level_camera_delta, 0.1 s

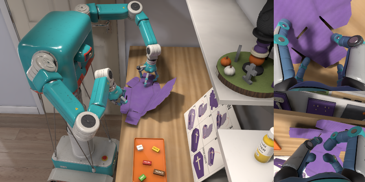R -82 910 933, 33 94 9, 55 -27 79, 6, tips 0 0 124, 19 0 91, 0 20 90, -19 0 91. L 76 972 1229, -13 99 1, -96 -12 26, 68, tips 0 41 122, 76 0 121, 0 -40 121, -76 0 121. Base. Camera 998, 0 66 75, 100 -1 0

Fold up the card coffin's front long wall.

R490511547505517500499t500500500i500500500m500500501r501500501 L500500500500500500485t500483497i500500500m500524492r500500500 B500500500
